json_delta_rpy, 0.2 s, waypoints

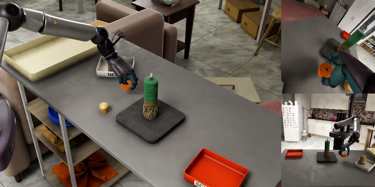R 592 303 63, 9 7 -99, 57 -82 0, 49, tips 15 13 124, 24 77 126, 6 77 125, -10 42 56, -22 41 51. Base. Camera 371 -842 889, 19 78 -60, 97 -24 0

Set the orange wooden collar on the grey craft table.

{"arm": {"position": {"x": -1.0, "y": 2.7, "z": -39.6}, "rotation": {"roll": 0.2, "pitch": -0.4, "yaw": 0.8}, "grip": 0.36, "thumb": {"thumb_x": 0.5, "thumb_y": 15.2, "thumb_z": -1.9}, "index": {"index_x": -0.8, "index_y": -8.3, "index_z": -1.0}, "middle": {"middle_x": 0.7, "middle_y": -7.4, "middle_z": -1.4}, "ring": {"ring_x": 0.2, "ring_y": -0.1, "ring_z": 0.6}, "little": {"little_x": 0.4, "little_y": 0.0, "little_z": -0.2}}, "base": {"forward": 0.0, "left": 0.1, "turn_left": 0.0}}
